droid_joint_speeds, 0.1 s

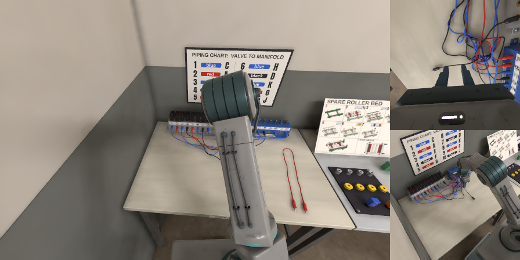R joints -24 35 -40 103 25 52 79, 559 -63 127, -1 -4 -100, 96 -27 0, 30. Torso joints 508. Base. Camera 7 148 706, 75 -2 -66, -2 -100 0

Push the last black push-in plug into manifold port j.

[-0.16, -0.17, -0.33, 0.50, 0.37, -0.21, 0.78, 0.73, 0.008, 0.000, 0.000, 0.00]
